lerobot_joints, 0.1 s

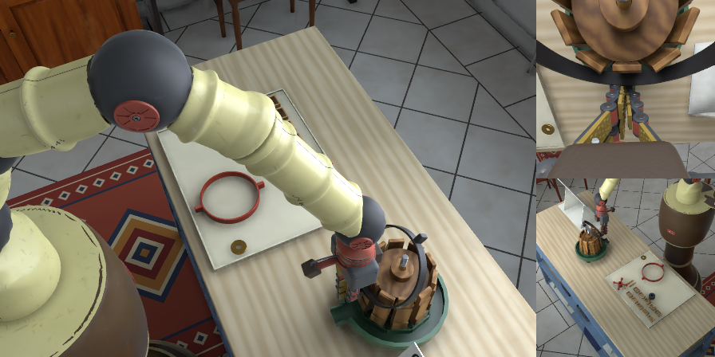R joints 36 28 34 84 2 32 -20, 503 -349 139, 3 1 -100, -32 -95 -2, 0. Torso joints 382. Base. Camera 127 -645 1163, 34 48 -81, 78 -62 -5
{"j1.pos": 36.4, "j2.pos": 28.5, "j3.pos": 34.0, "j4.pos": 84.2, "j5.pos": 2.3, "j6.pos": 32.3, "j7.pos": -19.8, "grip.pos": 0, "t1.pos": 381.7, "forward.pos": 0.0, "left.pos": 0.0, "turn_left.pos": 0.0}

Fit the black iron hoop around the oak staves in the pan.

{"j1.pos": 35.9, "j2.pos": 31.7, "j3.pos": 33.9, "j4.pos": 82.0, "j5.pos": 0.3, "j6.pos": 32.8, "j7.pos": -17.0, "grip.pos": 15, "t1.pos": 381.1, "forward.pos": 0.1, "left.pos": -0.1, "turn_left.pos": 0.0}
